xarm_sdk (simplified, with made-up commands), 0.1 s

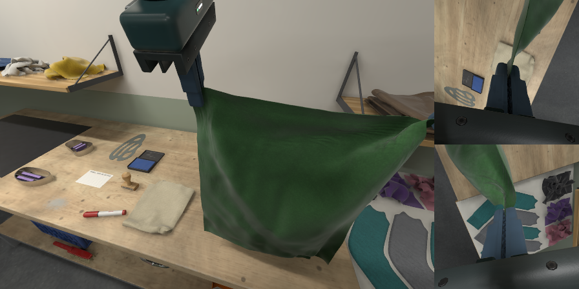R 296 -259 1113, 36 -10 -93, 90 -23 37, 2. L 369 30 1114, 36 -10 -93, -89 24 -38, 2. Base. Head 0 34. Camera 118 0 1200, 83 0 -56, 0 -100 0
right.set_servo_cartesian([296.5, -259.3, 1112.5, 158.2, 0.3, 75.3])
right.set_gripper_position(13)
left.set_servo_cartesian([369.0, 29.5, 1113.7, -157.9, 0.1, -105.1])
left.set_gripper_position(14)
base.move(0.0, 0.0, 0.0)
head.move(0.0, 34.4)

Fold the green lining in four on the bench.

right.set_servo_cartesian([303.3, -253.4, 1112.5, 158.1, 0.3, 76.4])
right.set_gripper_position(0)
left.set_servo_cartesian([372.0, 36.9, 1113.7, -157.8, 0.1, -104.4])
left.set_gripper_position(0)
base.move(-2.8, -1.0, -0.7)
